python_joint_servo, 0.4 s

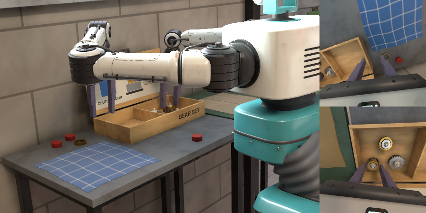R joints 91 4 -93 46 -94 81 -138, 643 -60 41, 18 0 -98, -1 100 0, 52. L joints 93 47 -83 85 88 -95 38, 545 286 102, 9 0 -100, 0 100 0, 56. Torso joints 292. Base. Camera -669 920 486, 78 -56 -27, -59 -81 -5
right.servo_j([1.590, 0.073, -1.621, 0.802, -1.644, 1.420, -2.409])
right.gripper.move(0.052)
left.servo_j([1.620, 0.817, -1.443, 1.485, 1.530, -1.663, 0.664])
left.gripper.move(0.056)
torso.move(0.292)
base.move(0.000, 0.000, 0.000)

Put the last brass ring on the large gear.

right.servo_j([1.691, 0.220, -1.588, 1.074, -1.608, 1.519, -2.293])
left.servo_j([1.548, 0.831, -1.452, 1.308, 1.484, -1.583, 0.473])
